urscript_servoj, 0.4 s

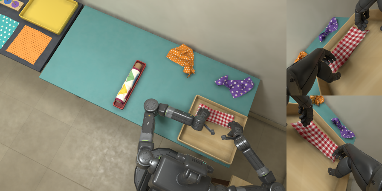R joints 82 63 -72 126 58 -72 50, 477 -215 57, 0 0 -100, 97 23 0, 44, tips 15 17 124, 21 76 125, 4 76 125, -13 77 122, -28 78 109. L joints 84 20 -75 113 45 -93 70, 477 -19 58, 0 0 -100, -97 25 0, 43, tips 15 -17 124, 21 -76 125, 4 -76 125, -13 -77 122, -28 -78 110. Torso joints 187. Base. Camera 30 231 1626, 25 11 -96, 43 -90 1
servoj([1.4364, 1.0993, -1.2512, 2.1946, 1.0105, -1.2622, 0.8796]) # right
rq_move(139) # right
set_thumb([0.015, 0.017, 0.124]) # right
set_index([0.021, 0.076, 0.125]) # right
set_middle([0.004, 0.076, 0.125]) # right
set_ring([-0.013, 0.077, 0.122]) # right
set_little([-0.028, 0.078, 0.109]) # right
servoj([1.4639, 0.3477, -1.3091, 1.9769, 0.7816, -1.6252, 1.2246]) # left
rq_move(140) # left
set_thumb([0.015, -0.017, 0.124]) # left
set_index([0.021, -0.076, 0.125]) # left
set_middle([0.004, -0.076, 0.125]) # left
set_ring([-0.013, -0.077, 0.122]) # left
set_little([-0.028, -0.078, 0.110]) # left
set_torso([0.187])
set_base([0.000, 0.000, 0.0000])

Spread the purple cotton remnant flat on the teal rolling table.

servoj([1.5003, 1.1063, -1.1837, 2.2204, 1.0314, -1.3072, 0.9051]) # right
rq_move(138) # right
set_thumb([0.015, 0.018, 0.124]) # right
servoj([1.5290, 0.3558, -1.2507, 2.0118, 0.7832, -1.6785, 1.2347]) # left
rq_move(139) # left
set_little([-0.028, -0.079, 0.110]) # left
